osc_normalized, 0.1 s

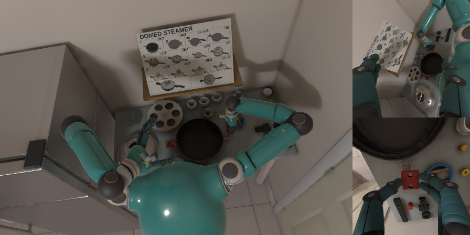R 357 -310 967, -1 -1 -100, 99 -16 0, 33, tips 0 -27 146, 12 23 146, -12 23 146. L 102 10 1434, 70 -55 -45, -67 -29 -68, 126, tips 0 75 145, 12 -74 147, -12 -74 147. Base. Camera -279 -93 2178, 53 5 -85, -11 -99 -12

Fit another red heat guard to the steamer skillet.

[-0.004, 0.006, -0.004, -0.005, 0.006, 0.041, 0.70, 0.000, 0.000, 0.000, 0.000, 0.000, 0.000, 0.000, 0.000, 0.000, 0.000, 0.000, 0.000, 0.000, 0.000, 0.000, -1.00, 0.000, 0.000, 0.000, 0.000, 0.000, 0.000, 0.000, 0.000, 0.000, 0.000, 0.000, 0.000]
